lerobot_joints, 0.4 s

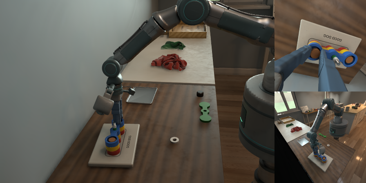R joints -17 61 69 8 49 -1, 683 227 97, -3 10 -99, -23 97 10, 28. Torso joints 272. Base. Camera 233 1086 725, 33 -83 -45, -94 -35 -6
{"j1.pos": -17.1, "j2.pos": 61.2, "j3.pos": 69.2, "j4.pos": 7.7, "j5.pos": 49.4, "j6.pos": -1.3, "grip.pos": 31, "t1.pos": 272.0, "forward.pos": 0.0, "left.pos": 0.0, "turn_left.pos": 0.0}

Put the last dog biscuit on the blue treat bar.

{"j1.pos": -17.1, "j2.pos": 60.9, "j3.pos": 69.3, "j4.pos": 7.5, "j5.pos": 49.6, "j6.pos": -1.3, "grip.pos": 42, "t1.pos": 271.9, "forward.pos": 0.0, "left.pos": 0.0, "turn_left.pos": 0.0}
